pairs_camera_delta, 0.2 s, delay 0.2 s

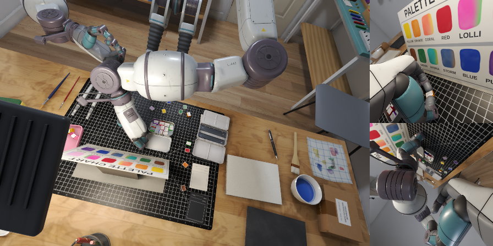R -210 -253 560, 83 -3 -56, 47 58 67, 8, tips 24 38 133, 26 79 135, 9 54 93. L -190 62 677, -16 49 86, -69 -68 26, 2, tips 24 -41 133, 27 -73 136, 9 -55 93. Base. Camera 654, 17 -46 -87

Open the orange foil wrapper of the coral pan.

R: grip=+1 thumb thumb_x=+0 thumb_y=+0 thumb_z=+0 index index_x=+0 index_y=-1 index_z=+0 middle middle_x=+0 middle_y=+0 middle_z=+0 | L: position x=+1 y=-4 z=-8 rotation rx=-0.6 ry=+0.2 rz=+0.9 grip=-2 thumb thumb_x=+1 thumb_y=-9 thumb_z=-4 index index_x=+2 index_y=+10 index_z=-5 middle middle_x=+0 middle_y=+1 middle_z=-6 | base forward=+0 left=+0 turn_left=+0.0
